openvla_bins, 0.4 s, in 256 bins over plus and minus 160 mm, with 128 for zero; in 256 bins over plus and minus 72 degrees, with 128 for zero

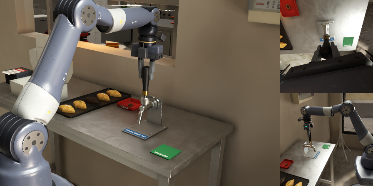R 24 -65 1261, -3 94 33, 90 17 -41, 31. Base. Camera 576, 3 -95 -33

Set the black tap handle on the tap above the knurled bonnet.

128 128 128 128 126 127 98 128 128 128
